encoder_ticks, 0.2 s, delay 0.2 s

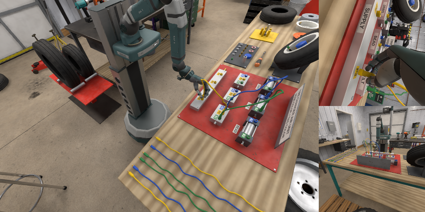R joints -4 52 126 -58 -65, 593 11 911, 60 -51 -62, 64 77 0, 8, tips 6 34 124, 24 59 125, 5 54 125. Torso joints 738. Base. Camera 805 -579 1570, -45 44 -78, 77 63 -8
2005,2634,3479,1388,1312,8,6,34,124,24,59,125,5,54,125,738,0,0,2048

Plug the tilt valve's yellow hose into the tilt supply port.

2006,2633,3482,1388,1311,25,15,28,124,24,66,125,6,66,125,738,0,0,2048
